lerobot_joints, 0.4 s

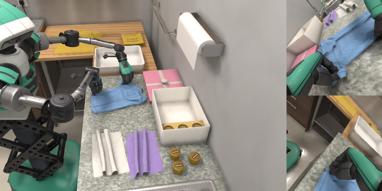R joints 92 27 -95 103 94 -55 -21, 406 62 18, 1 -11 -99, -6 99 -12, 0, tips 16 40 126, 22 53 126, 4 48 125, -13 47 122, -28 49 109. L joints 82 40 -77 70 108 -61 -52, 602 141 16, 0 -4 -100, -30 95 -4, 0, tips 15 -38 125, 22 -50 126, 6 -50 126, -12 -47 121, -27 -49 110. Torso joints 232. Base. Camera 546 -1044 890, 11 76 -64, 99 -14 0
{"right_j1.pos": 92.4, "right_j2.pos": 27.2, "right_j3.pos": -94.7, "right_j4.pos": 103.1, "right_j5.pos": 94.0, "right_j6.pos": -55.3, "right_j7.pos": -21.0, "right_grip.pos": 0, "right_thumb_x.pos": 15.5, "right_thumb_y.pos": 40.0, "right_thumb_z.pos": 125.6, "right_index_x.pos": 21.9, "right_index_y.pos": 52.9, "right_index_z.pos": 126.4, "right_middle_x.pos": 3.6, "right_middle_y.pos": 48.5, "right_middle_z.pos": 124.5, "right_ring_x.pos": -13.0, "right_ring_y.pos": 46.9, "right_ring_z.pos": 121.9, "right_little_x.pos": -28.0, "right_little_y.pos": 49.0, "right_little_z.pos": 109.3, "left_j1.pos": 81.7, "left_j2.pos": 39.9, "left_j3.pos": -77.5, "left_j4.pos": 69.8, "left_j5.pos": 108.1, "left_j6.pos": -61.0, "left_j7.pos": -52.2, "left_grip.pos": 0, "left_thumb_x.pos": 15.0, "left_thumb_y.pos": -38.1, "left_thumb_z.pos": 125.4, "left_index_x.pos": 22.2, "left_index_y.pos": -50.2, "left_index_z.pos": 125.6, "left_middle_x.pos": 6.1, "left_middle_y.pos": -50.5, "left_middle_z.pos": 125.8, "left_ring_x.pos": -12.4, "left_ring_y.pos": -46.9, "left_ring_z.pos": 121.2, "left_little_x.pos": -27.3, "left_little_y.pos": -49.4, "left_little_z.pos": 109.7, "t1.pos": 232.1, "forward.pos": 0.0, "left.pos": 0.0, "turn_left.pos": 0.0}

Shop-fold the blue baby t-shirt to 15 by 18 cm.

{"right_j1.pos": 92.4, "right_j2.pos": 27.2, "right_j3.pos": -94.7, "right_j4.pos": 103.0, "right_j5.pos": 94.0, "right_j6.pos": -55.3, "right_j7.pos": -21.1, "right_grip.pos": 0, "right_thumb_x.pos": 21.6, "right_thumb_y.pos": 88.5, "right_thumb_z.pos": 95.6, "right_index_x.pos": 18.2, "right_index_y.pos": 23.8, "right_index_z.pos": 111.1, "right_middle_x.pos": 5.1, "right_middle_y.pos": 38.1, "right_middle_z.pos": 118.3, "right_ring_x.pos": -12.9, "right_ring_y.pos": 46.7, "right_ring_z.pos": 121.8, "right_little_x.pos": -27.8, "right_little_y.pos": 49.7, "right_little_z.pos": 109.3, "left_j1.pos": 81.7, "left_j2.pos": 39.1, "left_j3.pos": -77.5, "left_j4.pos": 69.3, "left_j5.pos": 107.9, "left_j6.pos": -60.9, "left_j7.pos": -52.0, "left_grip.pos": 0, "left_thumb_x.pos": 21.5, "left_thumb_y.pos": -86.1, "left_thumb_z.pos": 95.7, "left_index_x.pos": 17.2, "left_index_y.pos": -23.2, "left_index_z.pos": 110.6, "left_middle_x.pos": 4.7, "left_middle_y.pos": -36.8, "left_middle_z.pos": 118.4, "left_ring_x.pos": -12.4, "left_ring_y.pos": -47.2, "left_ring_z.pos": 121.2, "left_little_x.pos": -27.1, "left_little_y.pos": -49.8, "left_little_z.pos": 109.6, "t1.pos": 231.9, "forward.pos": -0.1, "left.pos": 0.0, "turn_left.pos": 0.0}
